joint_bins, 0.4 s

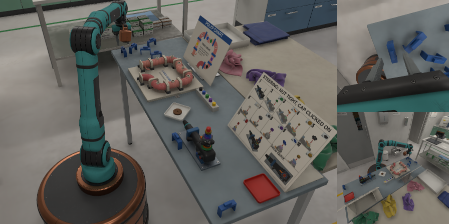R joints -40 8 93 0 79 148, 585 433 936, 0 0 -100, 95 -32 0, 53. Base. Camera -420 -1108 1848, 52 58 -63, 74 -67 0

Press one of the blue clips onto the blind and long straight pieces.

128 129 135 128 120 128 66 128 128 128
